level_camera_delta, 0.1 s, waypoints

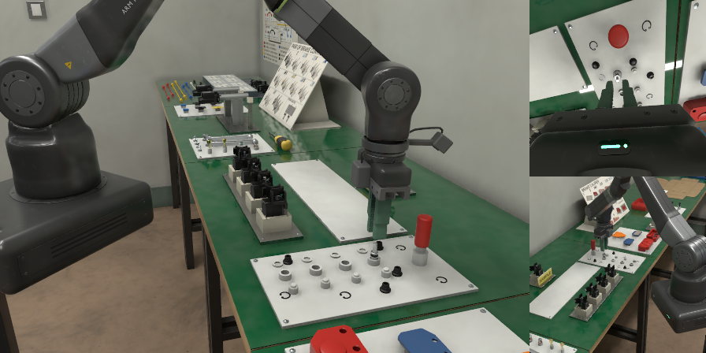R 180 340 659, 0 100 0, 12 0 -99, 16. Base. Camera 406, 0 35 94, 100 0 0

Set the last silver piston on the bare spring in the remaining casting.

R500525501499500499500 B500500500
